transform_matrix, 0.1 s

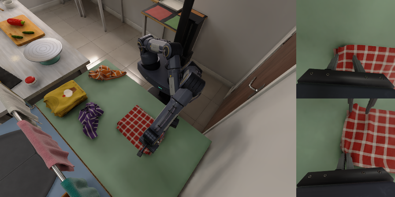R 424 301 823, 45 12 -89, 26 -97 0, 4. L 590 285 836, 5 0 -100, 0 -100 0, 44. Base. Camera 773 366 1747, -43 -29 -86, -65 75 7
right matrix: 0.855 0.259 0.449 0.424 0.229 -0.966 0.121 0.301 0.465 0.000 -0.886 0.823; gripper: 0.004
left matrix: 0.999 -0.005 0.049 0.590 -0.005 -1.000 -0.001 0.285 0.049 0.001 -0.999 0.836; gripper: 0.044
base: 0.000 0.000 0.000

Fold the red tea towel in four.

right matrix: 0.855 0.259 0.449 0.424 0.229 -0.966 0.121 0.301 0.465 -0.001 -0.886 0.823; gripper: 0.002
left matrix: 0.999 -0.005 0.049 0.578 -0.005 -1.000 -0.001 0.286 0.049 0.001 -0.999 0.829; gripper: 0.041
